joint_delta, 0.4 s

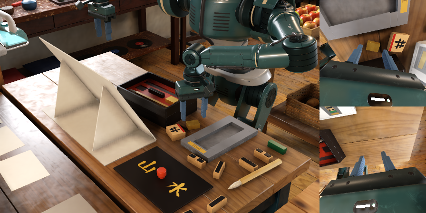R joints 128 82 -113 126 -77 98 44, 332 -342 184, 1 1 -100, -1 -100 -1, 48. L joints 92 45 -103 121 -95 79 -45, 373 151 47, 0 0 -100, 86 -51 0, 58. Torso joints 394. Base. Camera 1236 871 745, -60 -61 -51, -70 71 -2

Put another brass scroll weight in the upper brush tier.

R485545497487463513446500 B500500500
